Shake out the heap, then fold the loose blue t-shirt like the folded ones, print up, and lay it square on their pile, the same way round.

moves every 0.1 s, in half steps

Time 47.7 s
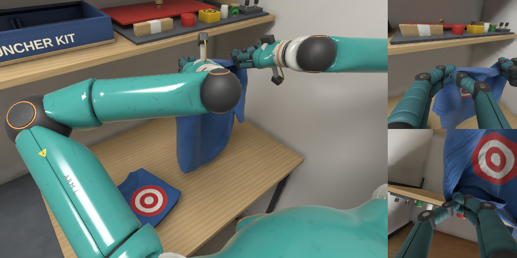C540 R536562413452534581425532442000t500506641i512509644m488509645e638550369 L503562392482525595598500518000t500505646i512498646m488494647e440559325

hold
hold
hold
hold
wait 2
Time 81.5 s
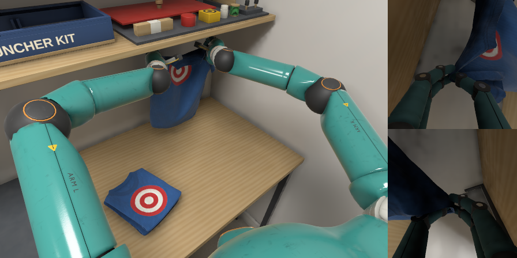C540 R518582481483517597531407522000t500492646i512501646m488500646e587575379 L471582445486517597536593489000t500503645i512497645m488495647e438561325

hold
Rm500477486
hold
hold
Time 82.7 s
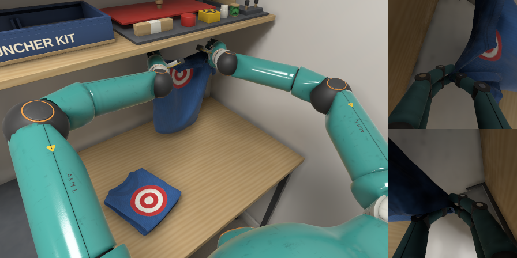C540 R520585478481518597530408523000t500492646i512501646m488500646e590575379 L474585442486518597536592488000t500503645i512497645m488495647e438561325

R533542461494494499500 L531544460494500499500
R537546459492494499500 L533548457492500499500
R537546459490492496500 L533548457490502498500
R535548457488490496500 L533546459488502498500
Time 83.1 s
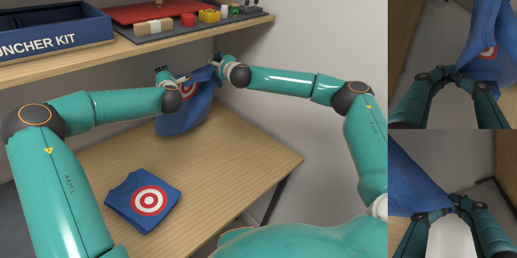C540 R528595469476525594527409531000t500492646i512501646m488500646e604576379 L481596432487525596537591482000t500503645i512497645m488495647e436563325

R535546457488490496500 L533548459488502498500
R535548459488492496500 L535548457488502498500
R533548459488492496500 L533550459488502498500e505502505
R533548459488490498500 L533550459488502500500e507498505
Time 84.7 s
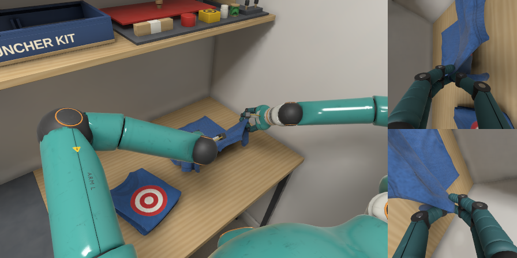C540 R556639432463565566499428570000t500493645i512501647m488500646e641577364 L510639396498566575539570440000t500503645i512497646m488495647e443570332

R533550459484490485500 L533548461480498489500
R533548461484490485500 L533548461480498489500
R533550461484488485500 L531550460480498487500
R533548461484488485500 L531548460480498487500
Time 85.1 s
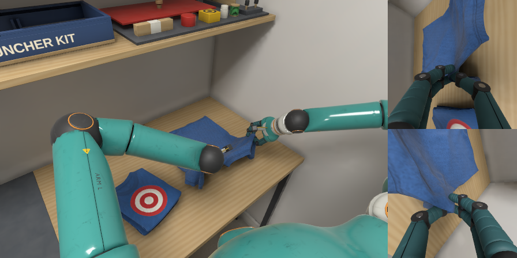C540 R564650423466576555485438577000t500493645i512501647m488500646e644576361 L517650387504576565546556431000t500503645i512497646m488495647e446575335

R535546459484488485500 L531548460478498488500
R535546459484486483500e509496491 L533548459478496488500
R533546459485482481500e507492493 L535546459476492488500
R533544457485480481500e505496495 L535546459474490488500
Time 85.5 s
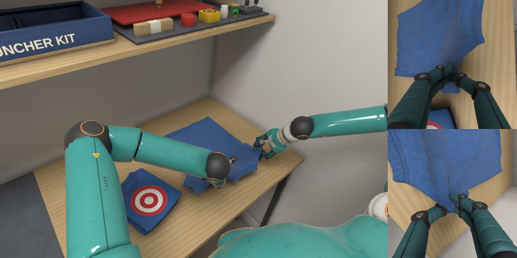C540 R571660414470586542469449580000t500493645i512501647m488500646e646576359 L524660377508586551554539425000t500503645i512496646m488495647e449582338

R533540459487480482500e505498495 L533540461476492488500
R528536466488482486500e505500497 L528536466479494491500
R520524477492488489500 L520522477487494494500
R510514487495494493500 L510514487492496497500
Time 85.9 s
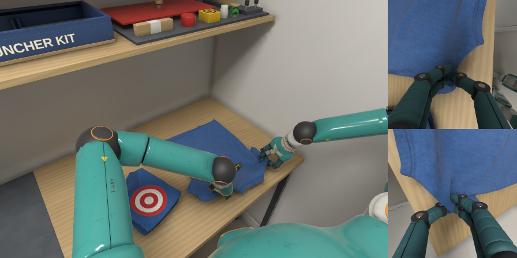C540 R576667407475591533455459580000t500493645i512501647m488501646e647575358 L530667370511591539559526424000t500503645i512496646m488495647e452587340

hold
L500500500
hold
hold
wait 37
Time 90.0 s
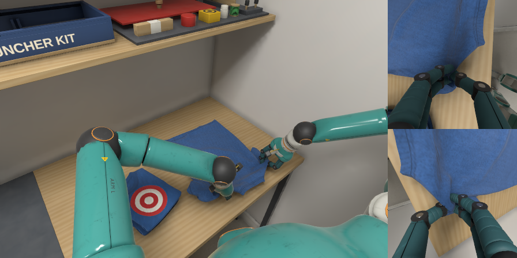C540 R577667407475591532455460580000t500493645i512501647m488501647e647576358 L530667370511591539559525424000t500503645i512495646m488495647e452588340

R502504500 L500504500
R502508498 L500510498
R502514498 L500516498
R500518498 L500518498
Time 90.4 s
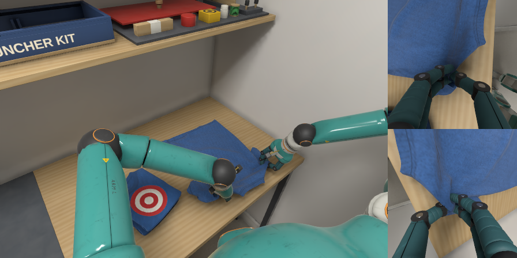C540 R577669407475591532455460580000t500493645i512501647m488501647e647576358 L530670370511591539560525424000t500503645i512495646m488495647e453589340

R500520498 L500520498e506506501
R502520498m500476485 L502518498
R502516498 L502514498
R500512498 L500514498
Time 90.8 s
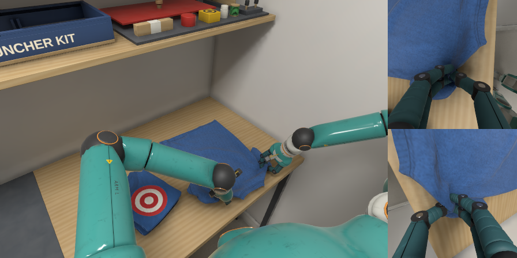C540 R577673406475591532455460580000t500493645i512501647m488501647e646578359 L530674369511591539559525424000t500503645i512495646m488495647e454591340

R500504500
hold
R500500500
hold
Rt500530480i500475485 Lt500471479i500524486m500524486
Rt500519488i500487491m500488491 Lt500482488i500513492m500514492
Rt500497497i500509498m500510498 Lt500506498i500493498m500493498
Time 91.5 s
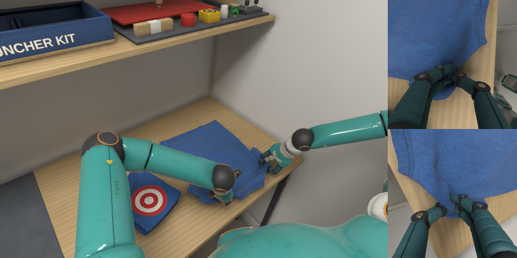C540 R577674406475591532455460580000t500493645i512501647m488501646e646578360 L530674370512591539560525424000t500503645i512495646m488495647e454592340

Rt500480500i500525500m500521500 Lt500524500i500479500m500479500
Rt500476502i500526501m500526501 Lt500528501i500476501m500476501
Rt500479502i500522501m500523501 Lt500523501i500480501m500480501
Rt500492501i500509501m500512501 Lt500509500i500491500m500491500
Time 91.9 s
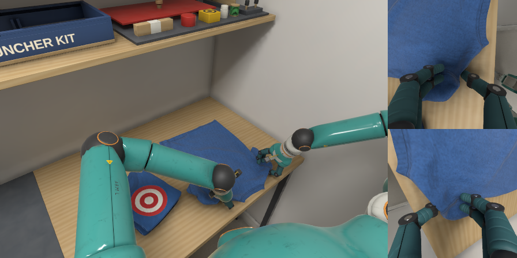C540 R577674406475591532455460580035t500473645i512525646m488524646e646578360 L530674370512591539559525424036t500527645i512474646m488474647e454591340

Ri500503500m500504500 Lt500502500i500498500m500498500
Lm500501500
Ri500499500m500499500
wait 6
R502498500 L500498498
R507488497t500499500 L501488494
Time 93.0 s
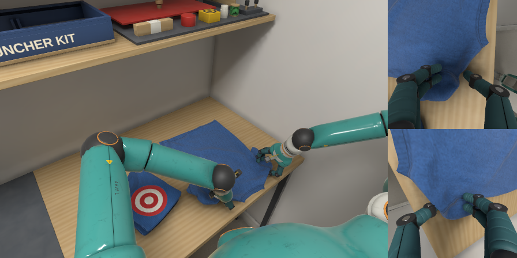C540 R578673406475591532455460580039t500471646i512528647m488528647e646578359 L530674369512591539559525424040t500530645i512472646m488472646e454591340

R511474492 L502474488
R514458488 L503458482
R514450488498502500500 L501452478498498500500
R507452493494508499500 L499452484494486497500
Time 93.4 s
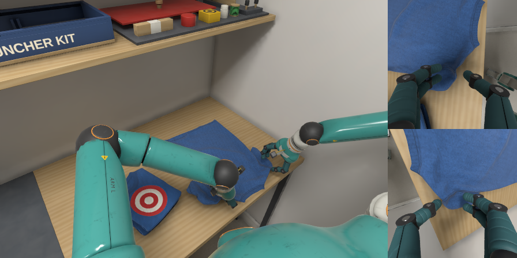C540 R581664404476592532456460581040t500471645i512528647m488528647e651575354 L530664365511592538561524425040t500530645i512472646m488472646e453586340

R502456500490514496500 L493456491491476494500
R498458502488518496500t500501500 L491458494489472494500
R498460502488518498500 L491460494489472494500
R498462502488518498500 L491462494489470494500
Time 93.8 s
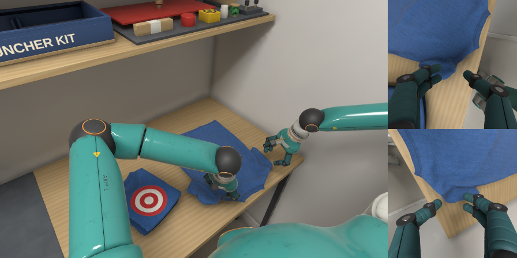C540 R580655404481594527466468589039t500471645i512528647m488528647e651572353 L528655364508594533576515437040t500530645i512472646m488472646e451581339

R498462502488520496500 L492462497489470494500
R495464503486518496500 L492466497487472494500
R493468503486518498500 L490468498487472494500
R493472505488518498500 L488472498489472494500
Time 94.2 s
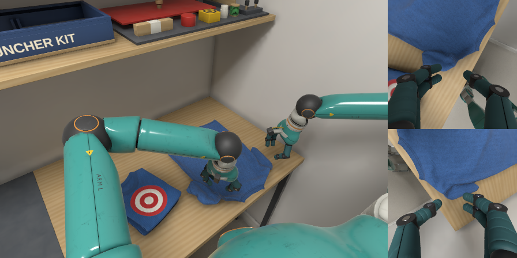C540 R579648404486597519479478595039t500471645i512528647m488528647e648569355 L526648363506597525589506455040t500530645i512472646m488472646e450578337

R491474505488518496500 L488474498489472494500
R491478505488518496500e477486515 L488478500489470494500
R489482506488518496500e477486515 L489480504489472494500e495486495
R491488507492514499500e482494513 L489488504490478496500
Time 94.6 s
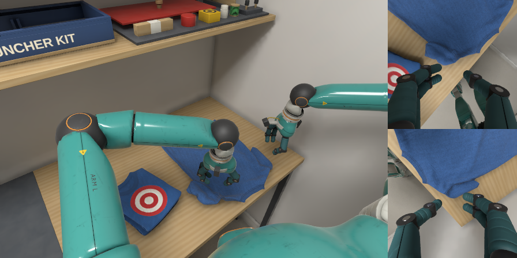C540 R577643405491599513491486599039t500471645i512528647m488528647e643567358 L524643363505598518597500474040t500530645i512472646m488472646e448576336

R493492505494510499500e486496510 L491492503494484497500
R498498502496506499500
R498500500 L500500500498498500500
hold
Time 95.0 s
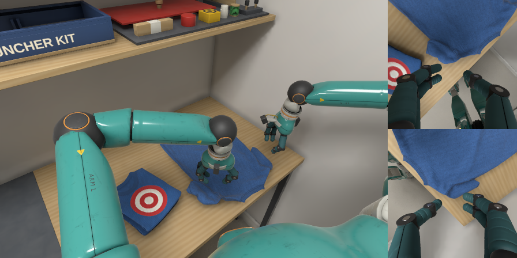C540 R577643406491599511495489599039t500471645i512528647m488528647e642566359 L523643363505599516598498479040t500530645i512472646m488472646e447575336

hold
R499504504500506500500t500498500i500502500m500501500 L491504507500492500500
R501506506498512500500 L479506515498484500500
R500510510496518499500 L466510525496478499500
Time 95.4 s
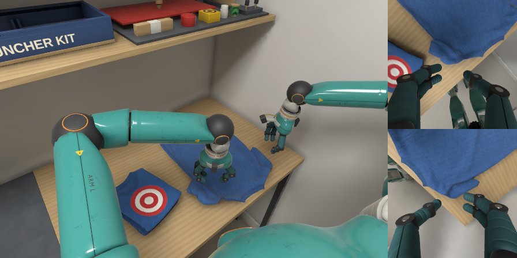C540 R577643407492599510501490599041t500470645i512529647m488528647e641567360 L520644366504599516599498487040t500530645i512472646m488472646e446575335

R500514514496524499500m500501500 L459512530496472499500
R499514516496526497500 L454512533496468497500
R500514514498526498500 L456510534496466497500
R500514514498526500500 L454512533496466499500
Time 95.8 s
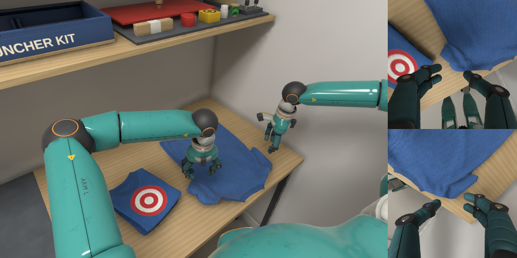C540 R577647410495599509520492598042t500470645i512529647m488529647e638567363 L510646373502599513599497512040t500530645i512472646m488472646e442578334

R500514514496526499500 L456512534496468499500
R499514516496526499500 L456512534496468497500
R500514514496526499500 L454512533496468497500
R500512514496526499500 L454512533496468499500
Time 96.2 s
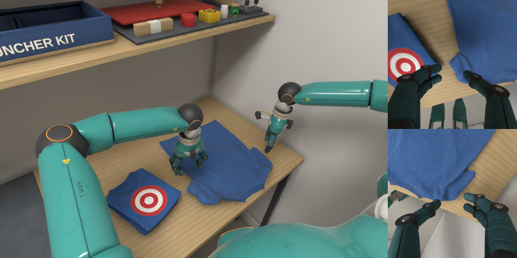C540 R577650413497600507539495592042t500470645i512529647m488529647e635569365 L500649380500600510593496535040t500530645i512472646m488472646e439580332

R500512514498526500500e482500511 L456512534496468499500
R500514514498526500500e484500510 L456514534496468499500
R499514516496526499500e484502510 L454512533496468499500
R499514516496526499500 L454512533496468497500
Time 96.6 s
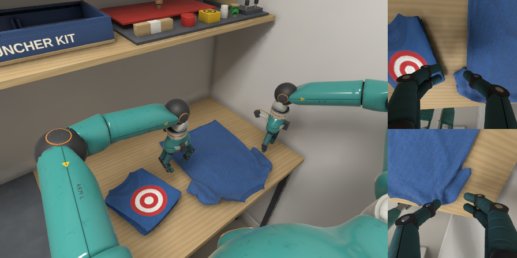C540 R577653416498600504556497583042t500470645i512529647m488529647e631570368 L490652387499600506582497557040t500530645i512472646m488472646e437583332

R499512516496526499500 L456510534496468497500
R500516514496526499500 L457514532496468499500
R500514514496526499500 L456512534496466499500
R500512514498526500500 L456512536496468497500
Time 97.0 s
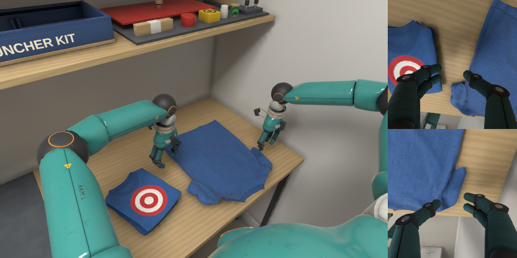C540 R577655420499600502572499570042t500470645i512529647m488529647e628571370 L481655394500600503565498576040t500530645i512472646m488472646e438585332

R500514514498524500500 L457512532496470497500
R500512512498520500500 L464510525496474499500
R501508508498516500500 L475506518498482500500
L488504510500490500500
